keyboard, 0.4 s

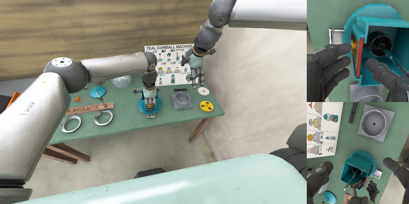R 183 388 500, -3 94 35, 42 33 -85, 78, tips 0 -49 145, 23 102 129, 0 47 147, -23 102 129. L -21 584 457, -1 99 14, -8 -14 99, 24, tips 0 22 145, 23 -19 146, 0 -20 147, -23 -20 146. Base. Camera 726, 0 80 60, 100 0 0

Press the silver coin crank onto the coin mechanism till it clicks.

L> d1 r43 s23
